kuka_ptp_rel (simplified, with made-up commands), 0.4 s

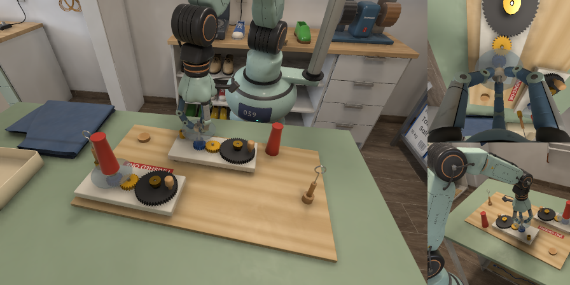R joints 14 15 104 3 51 -1, 437 -108 940, 0 0 -100, 97 -24 0, 21, tips 0 -17 146, 16 10 146, -17 10 146. Torso joints 212. Base. Camera 924 84 1318, -73 -22 -65, -30 95 1

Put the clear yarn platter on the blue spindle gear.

PTP_REL {A1 -0.15, A2 2.59, A3 1.49, A4 0.17, A5 -4.09, A6 -0.14}
GRIP(6.1)
SET_middle({middle_x -0.6, middle_y -1.4, middle_z -1.5})
